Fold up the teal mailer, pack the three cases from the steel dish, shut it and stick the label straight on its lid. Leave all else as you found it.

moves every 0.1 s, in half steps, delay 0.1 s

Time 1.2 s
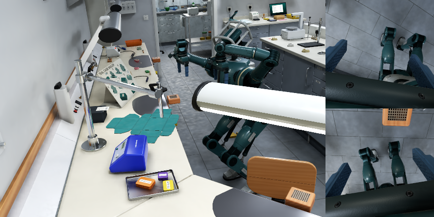C523 R523658783500600500463500593110e521636850 L579654715500600499462500593110e648617693

hold
R500496500 L500496500
R500486500e500486500 L500486500e500486500
R500470500e500470500 L500472500e500470500
R500458500e500458500 L500458500e500460500
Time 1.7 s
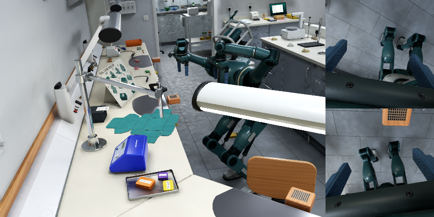C523 R523655783500600500462500593110e521633850 L579650715500600499462500593110e648614693

R500450500e502454498 L500450500e500456502
R500450500e502456498 L500450500e500456502
R500456500e500458500 L500456500e500458502
R500462500e500460500 L500460500e500460500
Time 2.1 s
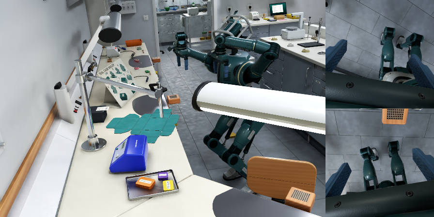C523 R523644783500600500462500593110e521623850 L579640715500600499462500593110e648605694

R500462500e500460500 L500462500e500460500
R500460500e500460500 L500462500e500460500
R500462500e500462500 L500462500e500460500
R500462500e500462500 L500462500e500460500
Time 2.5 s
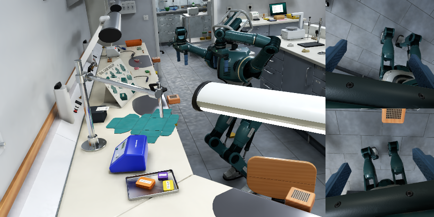C523 R523636783500600500462500593110e521615850 L579631715500600499462500593110e648596694

R500460500e500460500 L500460500e500460500
R500460500e500460500 L500460500e500460500
R500464500e498462502 L500464500e500462498
R500476500e495468503 L500476500e501466494
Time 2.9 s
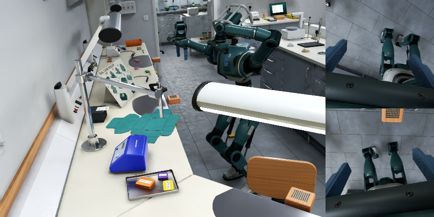C523 R523627783500600500462500593110e521606850 L579622715500600499462500593110e648587694

R500490500 L500490500
hold
hold
hold
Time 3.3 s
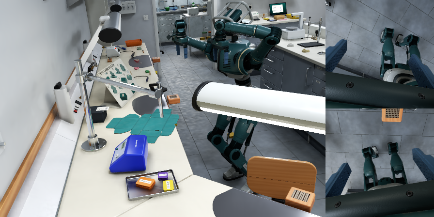C523 R523626783500600500463500593110e521604850 L579621715500600499462500593110e648585693

hold
R500498500
hold
L497500504504496503500
L494500507509490506500
L491502512516486510500
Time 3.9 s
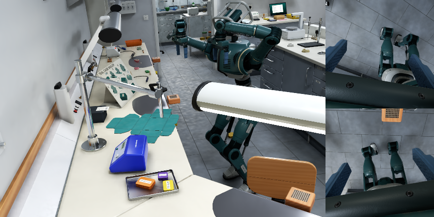C523 R523626783500600500462500593110e521604850 L578621716498600502459497591110e649586693

L488502516522482513500e516514493
L485500521526476514500e520514494
L481494525532472515500e520518492
L476490528539466516500e523526486
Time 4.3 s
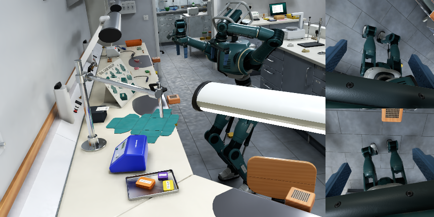C523 R523626783500600500462500593110e521604850 L575621720486597520446475580110e652589691

L473484529547462518500e526532485
L471476533554458515500e526536483
L467464532563456513500e526542481
L464452527569454512500e524546481
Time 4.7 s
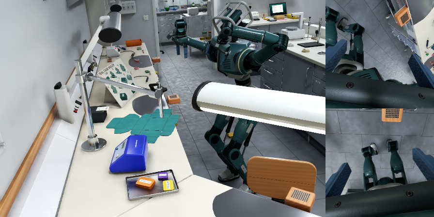C523 R523626783500600500462500593110e521604850 L568616727464580549431442544110e658597687

L463440521578452508500e524552481
L465428513589452502500e523556480
L463418500598454498500e519562479
L464412484606458493500e513566478
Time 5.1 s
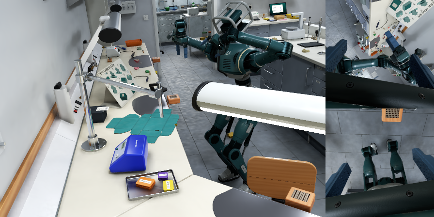C523 R523626783500600500462500593110e521604850 L561601730441538571428435475110e662608683

L468410469613462487500e508570479
L469414451620470482500e502570480
L469424434627478477500
L466440419632486472500
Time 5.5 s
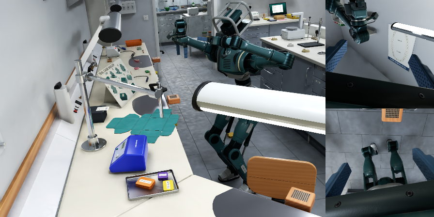C523 R523626783500600500462500593110e521604850 L554582720425483564436495424110e663623679

L461460410637494469500
L456486409636502465500
L449514414638510463500
L440540426637514461500
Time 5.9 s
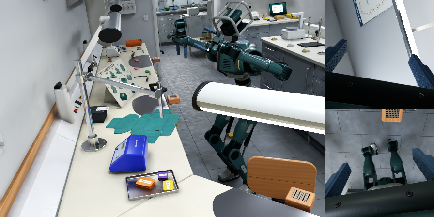C523 R523626783500600500463500593110e521604850 L545578700416454529446577466110e657638676

L431568449636518457500e445560491
L426590474631520452500
L426606503626520446500e442538494
L430620532614518442500e440522496
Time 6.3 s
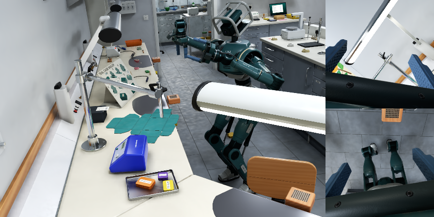C523 R523626783500600500462500593110e521604850 L529596694404472504480579558110e644649674

L442628555601514435500e437508497
L459626567586508432500e444494496
L482618568569502433500e454478496
L501606555550496437500e464474497
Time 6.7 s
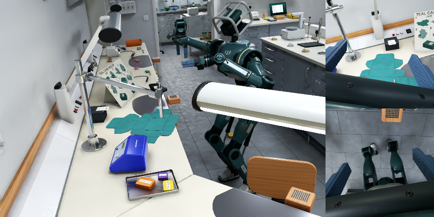C523 R523626783500600500463500593110e521604850 L519623707402518507511526596110e632648673

L515598544539492441500e472466498
L525590536530488443500e478464497
L535582526524486446500e480468500
L543574519517482446500e482468498
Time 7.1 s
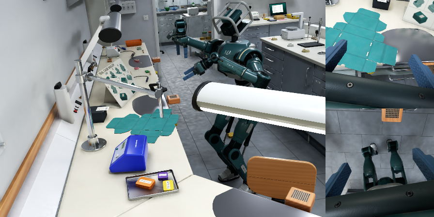C523 R523626783500600500462500593110e521604850 L524643715417555509508497600110e627642673

L547566512513480450500e484464499
Re500500500 L550556506510480453500e487464501
L553548503507478457500e489468502
L554540497504478460500e491472502
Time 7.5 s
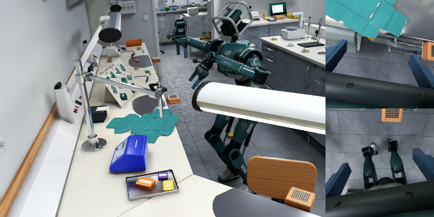C523 R523626783500600500463500593110e521604850 L534656717441580503489488599110e625634673

L554534495500480463500e493470503
L551526492498482469500e495476503
L545520491497482473500e500480500
L541516490497484475500e498480502
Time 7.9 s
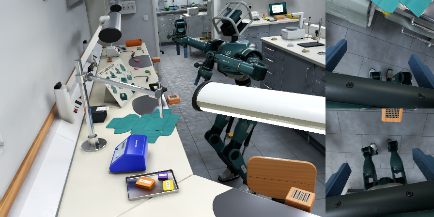C523 R523626783500600500462500593110e521604850 L544662716460591496474492596110e624630673

L532510492496486481500e498482502
L526508493497488485500e498488502
L522506494499492487500e500494500
L515502495500494492500e500492502
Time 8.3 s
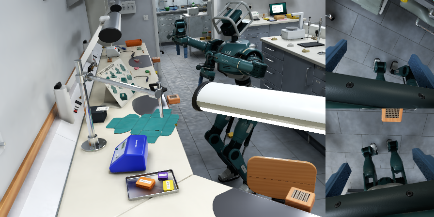C523 R523626783500600500462500593110e521604850 L551664714473596491464499593110e624626674

hold
hold
hold
R500500498
R505500497496502497500
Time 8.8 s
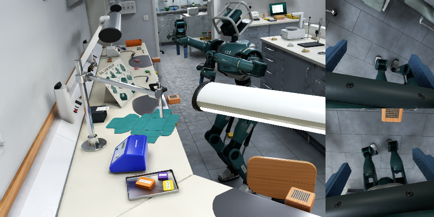C523 R523626783500600500463500593110e521604850 L552665714476597491462500593110e624625674

R510502492493504494500
R513504488491506492500e499500506
R520504482488508487500e500498508
R525500479485512483500e500502512
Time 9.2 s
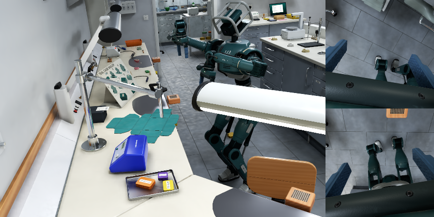C523 R526627780507600494467508594110e520604851 L552665714476597491462499593110e624625674

R532498476482514478500e497504514
R537496471481518476500e497504516 L500500500
R541492468480520469500e498504518
R546486465477524463500e498508520
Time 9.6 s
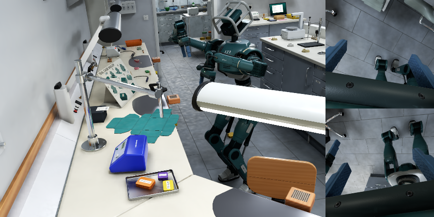C523 R533626775520596480480524595110e520605854 L552665714476597491462499593110e624625674

R550476464476528458500e496510522
R552466464477530452500e495510523
R550456464481532445500e497508524
R548446465482536437500e499508526
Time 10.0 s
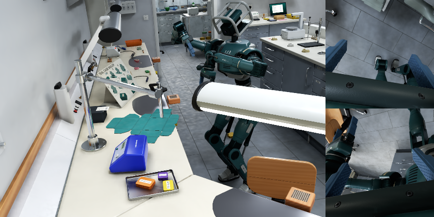C523 R546619766547577456517541589110e519607859 L552665714476597491462499593110e624625674

R542436466484538431500e498512530
R533424468487540424500e498514530
R518416471491542416500e498514530
R501410474494542411500e499514533
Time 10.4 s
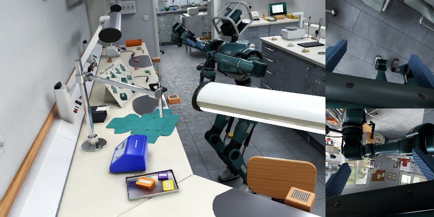C523 R553603759562540433563525574110e519609865 L552665714476597491462499593110e624626674

R482406478497540405500e499514533
R462408484500540400500e501514533
R443416488502540394500e501518535
R422430494504538391500e503516535
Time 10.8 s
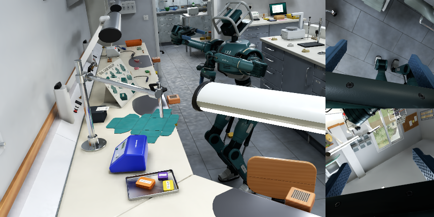C523 R545583755551496414581468550110e519612873 L552665714476597491462499593110e624626674

R404446500505536389500e503516533
R389466505506536385500e505514534
R377490513504534382500
R373516523504534384500
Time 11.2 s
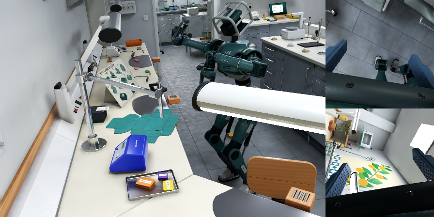C523 R525576755517473405545416531110e520614878 L552665714476597491462499593110e624625674

R375544529503536386500
R382568537503538386500
R395588545504538391500
R407606556504540395500
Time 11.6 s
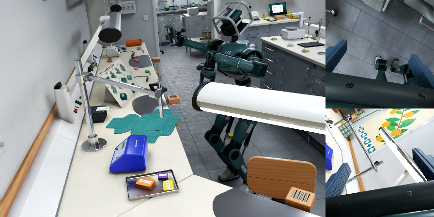C523 R496590764464487408463411527110e522618887 L552665714476597491462499593110e624625674

R428620563505542399500
R447632569506544401500e511508525
R466632575507544409500e515502528
R485628581509544416500
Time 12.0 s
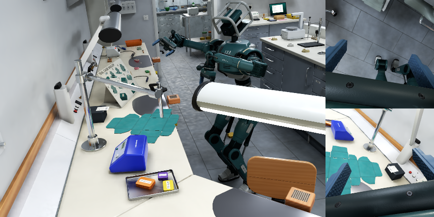C523 R484617779440527424423454544110e525620893 L552665714476597491462499593110e624626674

R503624582512544421500
R519618584515544428500
R532606582517544436500
R541594580518542442500
